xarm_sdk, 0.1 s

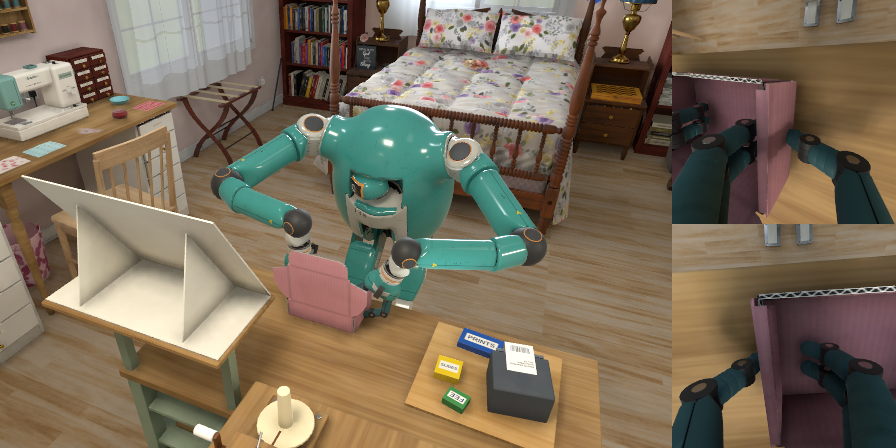R 476 -83 19, 0 3 -100, 2 100 3, 35, tips 0 -28 145, 12 25 146, -12 25 146. L 472 90 27, -1 -42 -91, 2 91 -42, 11, tips 0 10 142, 12 -18 146, -12 -18 145. Base. Camera 1393 394 884, -79 -33 -52, -39 92 1
right.set_servo_cartesian([476.3, -83.5, 19.2, 178.1, 0.1, 178.7])
right.set_gripper_position(238)
right.move_thumb(0.0, -27.6, 145.3)
right.move_index(11.5, 24.9, 146.4)
right.move_middle(-11.5, 24.7, 146.4)
left.set_servo_cartesian([472.3, 89.7, 27.1, -155.2, -0.1, 178.8])
left.set_gripper_position(75)
left.move_thumb(0.0, 10.0, 142.4)
left.move_index(11.5, -18.3, 145.5)
left.move_middle(-11.5, -18.2, 145.5)
base.move(0.0, 0.0, 0.0)

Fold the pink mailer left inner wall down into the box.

right.set_servo_cartesian([475.7, -85.9, 13.5, 178.8, -0.1, 178.6])
right.set_gripper_position(239)
right.move_thumb(0.0, -27.8, 145.2)
right.move_index(11.5, 24.5, 146.5)
right.move_middle(-11.5, 25.6, 147.2)
left.set_servo_cartesian([472.4, 89.3, 28.0, -153.2, 0.2, 178.8])
left.set_gripper_position(0)
left.move_thumb(0.0, -4.6, 135.2)
left.move_index(11.5, -5.2, 140.5)
left.move_middle(-11.5, -5.0, 140.5)
base.move(0.0, 0.1, 0.0)
